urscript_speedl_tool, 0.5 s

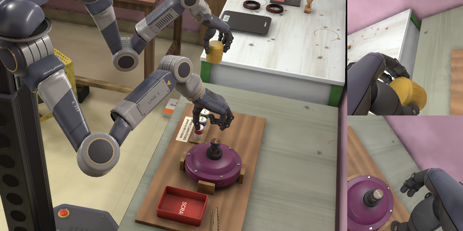R 140 886 1121, -1 100 0, 98 1 19, 54, tips 15 12 124, 24 81 126, 6 82 125, -10 40 66, -22 39 60. L 186 873 1533, 0 100 0, -95 0 -32, 49, tips 15 -14 124, 21 -76 125, 4 -81 125, -13 -76 121, -27 -75 109. Base. Camera 1123, 3 61 79, 100 -4 0

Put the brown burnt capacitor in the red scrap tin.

speedl(in_tool([0.067, 0.063, 0.105, 0.00, 0.00, -0.13]), a=5) # right
rq_move(111) # right
set_thumb([0.000, 0.000, 0.000]) # right
set_index([0.000, 0.000, 0.000]) # right
set_middle([0.000, 0.000, 0.000]) # right
set_ring([0.000, 0.000, 0.000]) # right
set_little([0.000, 0.000, 0.000]) # right
speedl(in_tool([-0.069, -0.026, -0.002, 0.01, 0.00, 0.06]), a=5) # left
rq_move(162) # left
set_thumb([0.000, 0.000, 0.000]) # left
set_index([0.000, 0.000, 0.000]) # left
set_middle([0.000, 0.000, 0.000]) # left
set_ring([0.000, 0.000, 0.000]) # left
set_little([0.000, 0.000, 0.000]) # left
set_base([0.000, 0.000, 0.000])
